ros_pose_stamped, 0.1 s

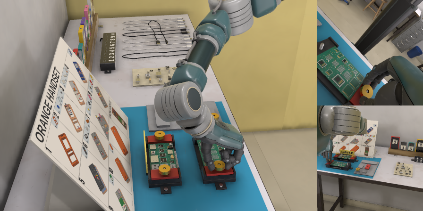R 447 113 46, -1 1 -100, -97 -23 0, 19, tips 16 29 125, 24 62 126, 6 63 126, -10 40 66, -21 39 60. Base. Camera 631 740 616, -7 -84 -54, -100 9 -2
pose: {position: {x: 0.4468, y: 0.1131, z: 0.0458}, orientation: {x: -0.785, y: 0.619, z: 0.007, w: 0.003}}
gripper: {position: 0.0189}
thumb: {thumb_x: 0.0156, thumb_y: 0.0287, thumb_z: 0.1250}
index: {index_x: 0.0244, index_y: 0.0622, index_z: 0.1261}
middle: {middle_x: 0.0062, middle_y: 0.0630, middle_z: 0.1261}
ring: {ring_x: -0.0099, ring_y: 0.0398, ring_z: 0.0659}
little: {little_x: -0.0211, little_y: 0.0388, little_z: 0.0597}
base: {forward: 0.0000, left: 0.0000, turn_left: 0.000}

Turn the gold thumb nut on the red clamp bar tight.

pose: {position: {x: 0.4474, y: 0.1123, z: 0.0457}, orientation: {x: -0.806, y: 0.592, z: -0.002, w: 0.002}}
gripper: {position: 0.0046}
thumb: {thumb_x: 0.0156, thumb_y: 0.0357, thumb_z: 0.1220}
index: {index_x: 0.0234, index_y: 0.0602, index_z: 0.1241}
middle: {middle_x: 0.0062, middle_y: 0.0620, middle_z: 0.1231}
ring: {ring_x: -0.0099, ring_y: 0.0408, ring_z: 0.0639}
little: {little_x: -0.0211, little_y: 0.0388, little_z: 0.0577}
